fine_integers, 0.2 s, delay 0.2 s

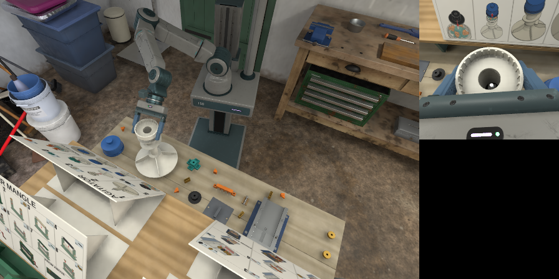R 575 -179 237, 78 -8 -63, -9 -100 1, 90. Camera 1052 182 956, -57 -13 -81, -24 97 2
57479,-17865,23705,27870,-1186,13379,9013

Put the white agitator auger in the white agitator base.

57553,-17758,20718,27899,-1214,13424,8000
